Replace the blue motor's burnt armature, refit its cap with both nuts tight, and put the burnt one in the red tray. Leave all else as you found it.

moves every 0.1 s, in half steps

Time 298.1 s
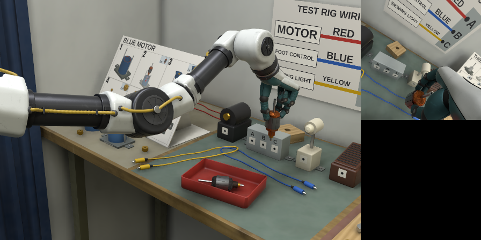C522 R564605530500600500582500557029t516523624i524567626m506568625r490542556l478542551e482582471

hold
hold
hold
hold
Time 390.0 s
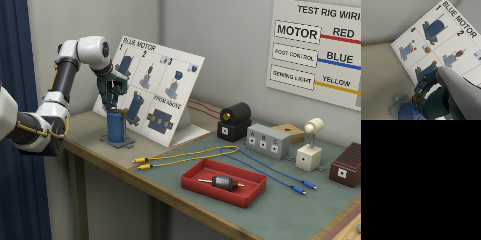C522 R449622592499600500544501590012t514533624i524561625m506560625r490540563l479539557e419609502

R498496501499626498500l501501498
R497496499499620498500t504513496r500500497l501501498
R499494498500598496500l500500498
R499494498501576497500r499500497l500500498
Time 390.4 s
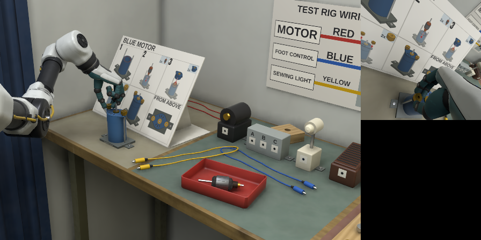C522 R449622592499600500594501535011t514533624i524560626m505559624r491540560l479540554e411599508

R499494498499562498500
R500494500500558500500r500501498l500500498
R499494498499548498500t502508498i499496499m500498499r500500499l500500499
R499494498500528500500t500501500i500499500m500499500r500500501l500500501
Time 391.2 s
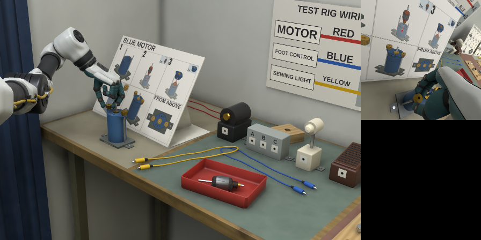C522 R449622592500600500600500507019t514529624i524563626m505563625r490540559l478540554e410589512

R500494496500446500500i500502500r500500502l500500501
R500496496499432498500m501501501r500500503l500500502
R498498497500408500500m501502501r500500504l500500503
R498498497500388500500r500500504
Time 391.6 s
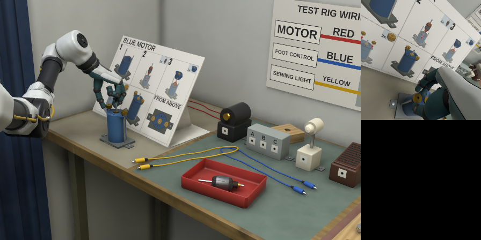C522 R449622592499600499587501550021t515528624i524565626m506564625r490540562l478540556e412602506

R499496498502376499500m500501500
R499494498502372499500r500500502l500500502
R499496498502372499500r500500502
R497494499500372500500t500505500i500494500m500495500l501499502
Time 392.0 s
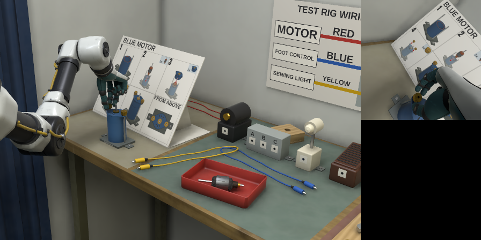C522 R449622592500600500523500597022t515528624i524565626m506565625r490540565l478540558e423609501

R497496499500370500500
R496494498501396502500t500505500i500493500m500495500l501499501
R498494497501440502500t500500499i500493500m500495500
R498494497499506503500i500498499m500495500
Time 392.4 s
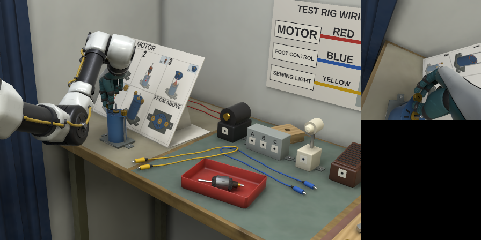C522 R449622592500600500458500591014t515531625i524561627m506560626r490540566l479539559e434602503

R496496498498568501500t500505499i499495498m500498499
R498498497500608500500t501511498i498494497m500497498r500500498l500500498
R498496497500626500500t502516496i498492497m500495496r500500497
R498496497500628500500l501500497
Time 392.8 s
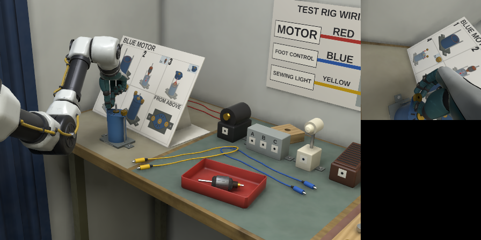C522 R449622592500600500502500600012t514532624i524559626m506560626r490540565l479539558e425609501

R499496498500630500500t503513496r500500497
R499494498501628497500i498492497m499493497r500500497l501501498
R497494499499626498500l500500498
R497494499498612497500r500500497l500500498
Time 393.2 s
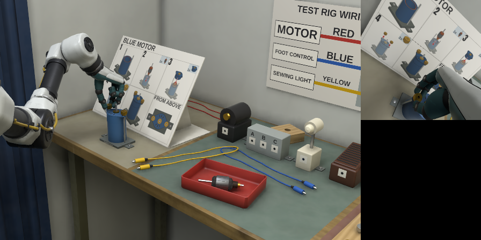C522 R449622592499600500582501558011t515532624i524559626m506559625r490540561l479540555e413604505

R499494498499588498500
R499494498501568497500m500494498r500500497l500501498
R499494498502558499500
R499494498500554500500
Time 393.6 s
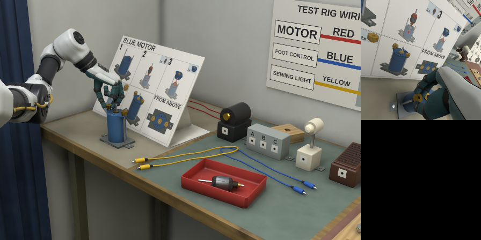C522 R449622592500600500599500511012t514532624i524559625m506559625r490540558l479540553e410591511

R498494497500538500500i499493498r500501498l500501498
hold
R498494497502506499500
Rm500494497r499502499l500501499
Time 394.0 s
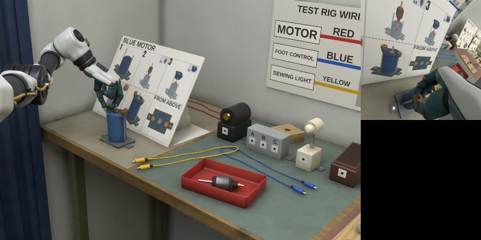C522 R449622592500600500600500494011t514532624i524559626m506559625r491541557l478541551e410582514

R498494497500500500500
hold
hold
Rt502508498i499496499m500496498
R499494498500498500500t500501500i500499500m500499500
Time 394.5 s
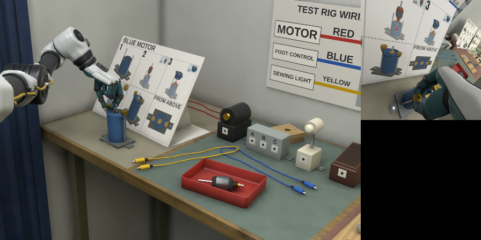C522 R449622592500600500600500494012t514532624i524559626m506559625r490542556l478542551e410582514

R499496498500482500500t500498500i500502500m500502500
R499496498500464500500t500496500i500504500m500504500
R497498495500450500500t500496500i500505500m500505500
R497496495502446499500t500497500
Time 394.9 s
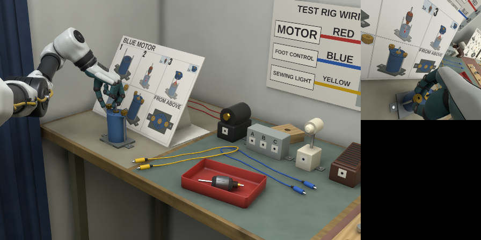C522 R449622592500600500599500513019t514528625i524562626m506563625r490542556l478542551e410591511

R498498497502440499500t501500500i500503500r500499502l500499501
R498498497500418500500r501497503l501497503
R498498497498396501500r500498506l500498504
R498496497500380500500r500499504l501498506
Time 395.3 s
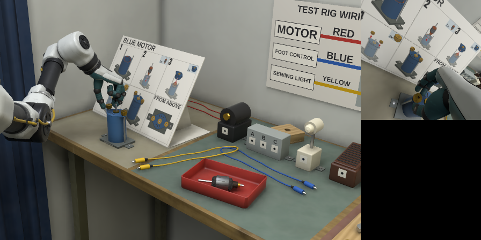C522 R449622592499600500580501560022t515528625i524565626m506565626r490540559l478540553e413604505

R499496498502374499500r500500503
R499496498502372499500r500500502l501500504
R497496499500372500500t500506500i500493500m500494500r500500504l500500503
R497494499500372500500l500500502
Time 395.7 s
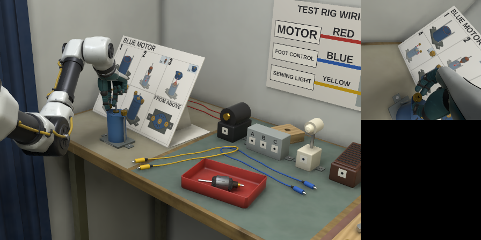C522 R449623592500600499510500599020t515529625i524564626m506564626r490540563l479539559e425609501

R497494499501384502500i500493500m500494500
R498494497501422502500t500500499m500494499
R498496497501476502500t500505498i499495498m500498498
R496496498500544500500t501510497i498493497m500497498r500501498l500500498
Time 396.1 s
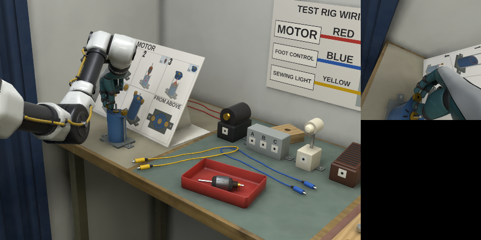C522 R449622592500600500458500591013t515531624i525560626m506558626r490540566l479539560e434602503

R495496496498594501500t501515496i498491497m500495497r500500497l501500497
R495494496500622500500
R496494498500628500500t503514496r500500497l501501497
R497496499500630500500r500500497
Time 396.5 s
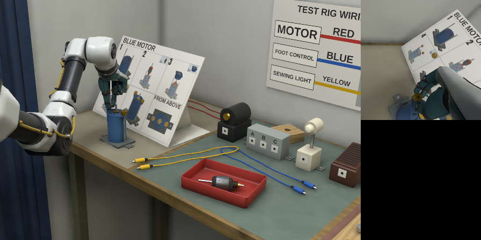C522 R449622592499600500525501597011t513533624i525560626m506559625r490540562l479539556e422609501

R497496499500628500500i498491497l500500498
R497494499499626498500t504513497r500500497l500500498
R497494499498620497500
R497494499500600496500t505513496r500501497l500501498
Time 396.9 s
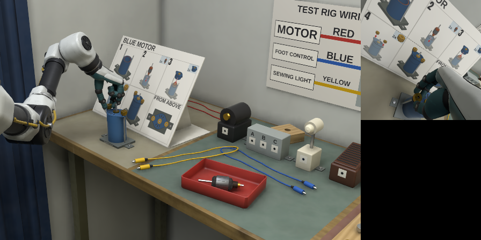C522 R449622592498600500582501557011t513533624i525559626m506559625r490540559l479540554e412602506

R499494498501576497500
R497494499502562499500
R498494501500556500500r499501499l500501498
R497494499499548498500t503508498i499496499m500497499r500501499l500500499
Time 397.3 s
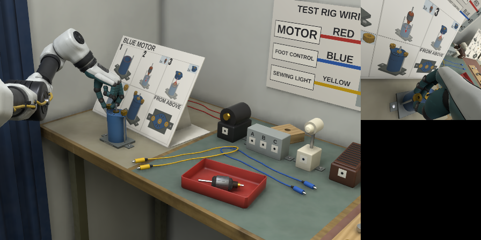C522 R449623592499600500599501510011t514532624i525559626m506558625r490541557l479540552e410589512

R499494498499530498500t500501500i500499500m500499500r500500501l500500501
R499494498500504500500t500498500i500502500m500502500r500499501
R499494498500476500500t500496500i500504500m500504500l500500501
R499496498500456500500t501495500i500508500m500506500r500499502l500500501
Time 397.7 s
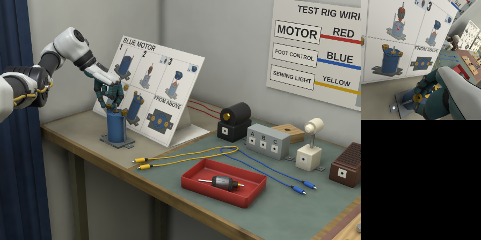C522 R449622592500600500600500499016t513530625i525560626m506561626r490541558l478541553e410585513

R498496497500448500500t502496500i499506500m500506500r500499503l501498503
R498496497500448500500t502500500m500503500r500500506
R498494497500432500500i499500500l501498503
R498496497500408500500l500500502
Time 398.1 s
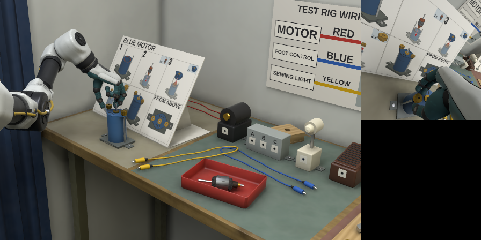C522 R449622592499600500594501535023t515527624i524566626m506566626r490540563l479539556e411598508

R498498497500386500500i500499499r500500502l500500502
R498496497502376499500r500500502
R499494498502372499500l500500502
R499494498502372499500
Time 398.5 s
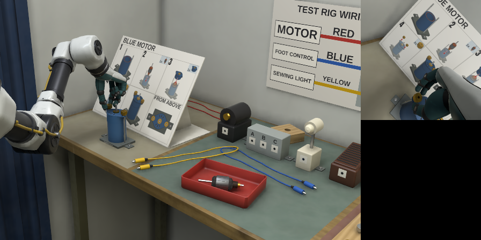C522 R449622592500600499543501590022t515528624i524565625m506566625r490540565l479539558e419609502

R499496498500372500500t500505500i500496500m500495500
R497494499501372502500
R497494499501396502500t500505500i500496500m500494500
R498494497501442502500t500500499i500496500m500494500
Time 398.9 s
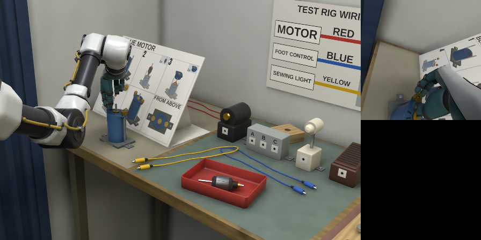C522 R449622592501600500465500594015t515531625i524562625m506561626r490540566l478539559e433604502

R498496497501506502500t500500499i500496500m500494499
R496496498498566501500t500504499i500499500m500499499
R496496498498608501500t501510498i499497499m500498498r500500499l501501499
R498496497500626500500t502515496i499496498m500496497r500500497l501501497
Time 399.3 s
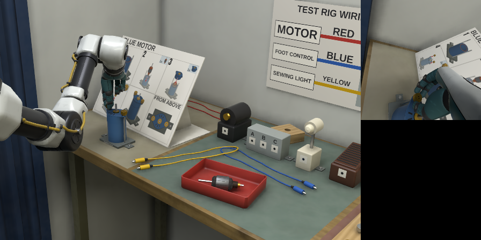C522 R449622592500600499492501600013t514532624i524561626m507560626r490540566l479539559e429607501

R498496497502628499500t502514496i499495498m499493497
R497496499501628497500r500500497
R497494499499628498500i499494498r500500497l500500498
R497494499499628498500l500500498
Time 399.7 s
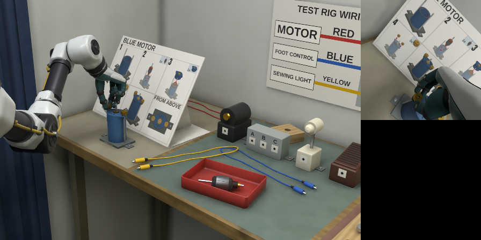C522 R449623592499600500568501573011t514533624i524560625m506559625r490540562l479540556e415607503

R497494499499612498500r500500497l500501498
R499494498501590497500
R499494498501570497500t503513496r500501497l500501498
R500494500499560498500
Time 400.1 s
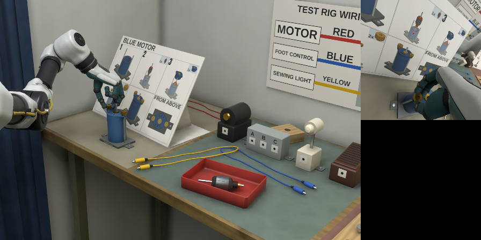C522 R449623592499600500598500521011t514533624i524560625m506559625r490540559l479541553e410595510

R500494500499556498500
R499494498500540500500t504513496r500501498l500501498
hold
hold
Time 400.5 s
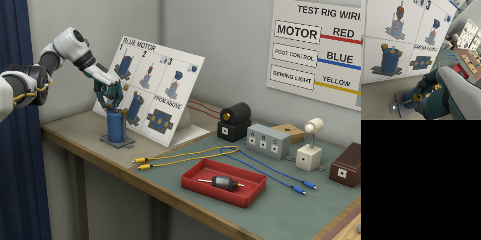C522 R449623592500600500600500494011t514533624i524560625m506559625r490542557l478542551e410582514

Rr499501499
hold
Rt502508498i499497499m500496498r500501500
Rt500501500i500499500m500499500r501500500
R499494498500494500500t500498500i500502500m500502500
R499494498500476500500t500496500i500504500m500504500r500499500
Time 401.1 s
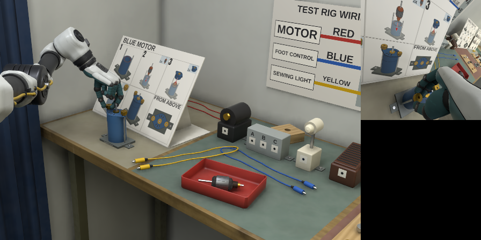C522 R449622592499600500600501495014t513531624i524561625m506560626r491542556l478542551e410582514

R499496498500460500500
R500496496499450498500i500502500
R500496496501448497500t501499500i500501500m500502500r500498502l500499503
R498496497502434499500i500501500m500502500r500499506
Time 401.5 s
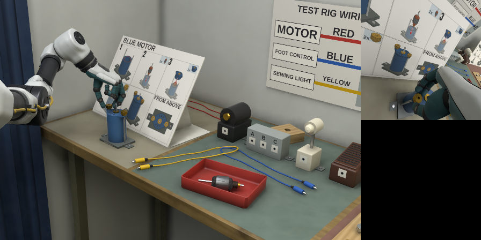C522 R449622592500600500597500524020t514529624i524564625m506564625r491541556l478542551e410595510

R498496497500410500500m501502500r500500505l501498506
R498496497500388500500r500500504l500499503
R498496497500378500500
R499496498500374500500r499500502l500500502
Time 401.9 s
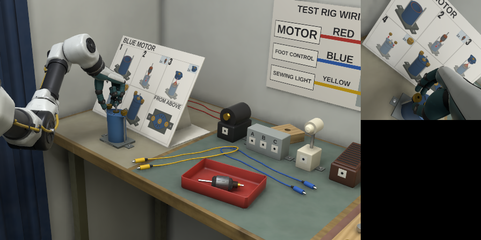C522 R449622592499600500563501578021t515528624i524565625m506565625r491540562l478540556e415608503

R499494498500370500500r499500502
R497494499502370499500t500505500i500496500m500495500r500500504l501499503
R497494499501372502500r500500503
R497494499501394502500m500495500
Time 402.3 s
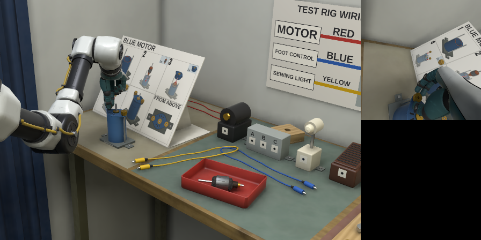C522 R449622592501600500483501599016t515531624i524562625m507562625r490540566l479539559e430606501

R499494498501438502500t500499500i500496500m500495500l500500501
R496496498501498502500i499500500m500495500
R496496498500560500500t501505499i499499500m500498499
R495496496500604500500t501510498i499497499m499497498r500500498l500500498
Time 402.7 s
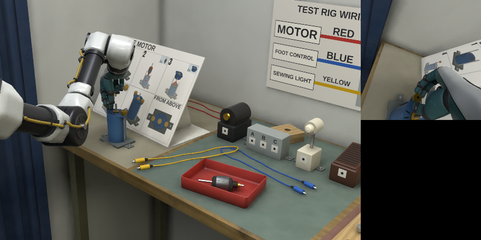C522 R449622592500600500471500596015t515530624i524561625m507559626r490540566l479539560e432605502

R497496495500626500500t502515496i499494498m499495497r500500497l501500497
R496496498500628500500t502513496
R497496499500628500500i499492497m500493497r500500497l501501497
R496496500499628498500t503512497r500500497
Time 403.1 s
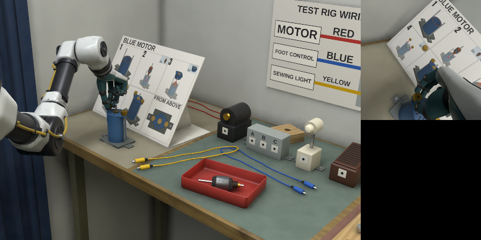C522 R449622592499600500550501587011t513533624i524561625m506558625r490540563l479539557e418609502

R497494499499626498500i499493498m500495498l500500498
R497494499501616497500r500500497l500500498
R497494499501592497500
R497494499501570497500r500501497l500501498
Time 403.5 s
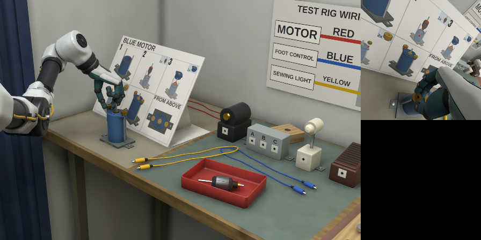C522 R449622592499600500593501537011t513532624i524560625m506558625r490540560l479540554e411598508

R498494501499558498500
R498494501500556500500t504513496l500500498
R498494501500544500500t502506498i499497499m500498499l500500499
Rt501500500i500501500m500500499r500499501l500500501
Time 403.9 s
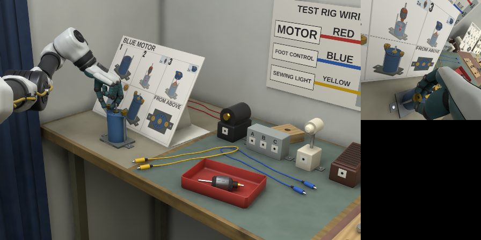C522 R449622592499600500600501497012t512532624i524560625m506558625r490541558l478540552e410583514

R499494498502496499500t501498500i500503500m500502500
R499494498502472499500t501496500i500505500m500504500
R498496497499456498500
R498496497499448498500i500502500
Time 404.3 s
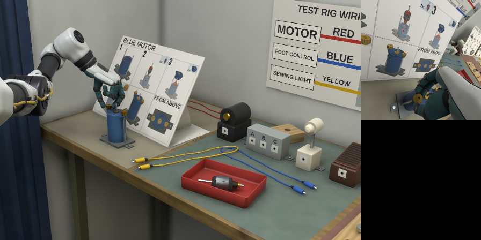C522 R449622592500600500600500509020t513528624i523564625m506562625r490540559l478540553e410590512

R498496497500444500500t501499500m500503500r500500502l500500502
R498496497500426500500r500500503l501498503
R498496497500404500500t502500500r500500504
R498498497500384500500i500501500r500500504l501499503
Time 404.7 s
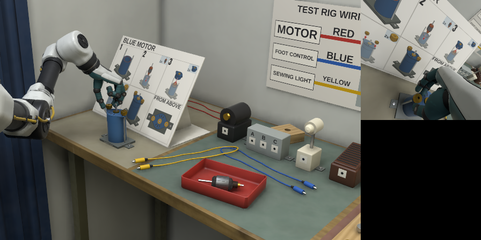C522 R449622592499600499584501554022t514528624i524565625m506565625r490540562l479539556e412603506

R501496497502376499500t501501500r500501503
R499494498502372499500r500500502l500500502
R499494498502372499500t500503500i500499500m500498500r500500502l500500502
R497494499500370500500t500505500i500496500m500495500
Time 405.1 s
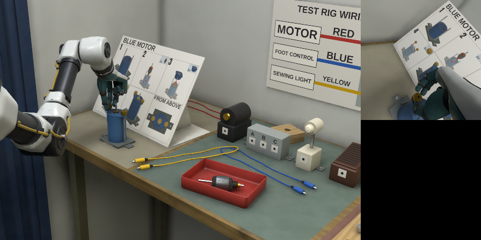C522 R449623592500600500519500598021t515529624i524565625m506565625r490540565l479539559e423609501

R497494499500374500500
R497494499501406502500t500504500i500496500m500495500
Rt500499500i500496500m500495500
R496496498499518503500i500496500m500495500
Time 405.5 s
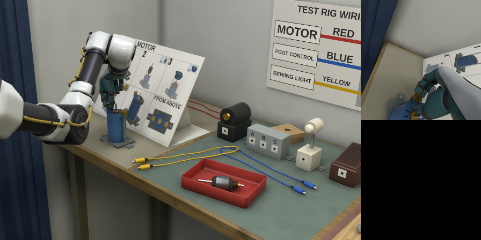C522 R449622592501600500459500591014t515531625i524562625m506560625r490540566l479539560e434602503

R496496498498576501500t500505498i500499499m500499499
R497496495500614500500t501512497i499498499m500498498r500501498l500501498
R497496495500626500500t502516495i499497498m500496497r500500497l501500497
R496496498500630500500t503514496i499495498
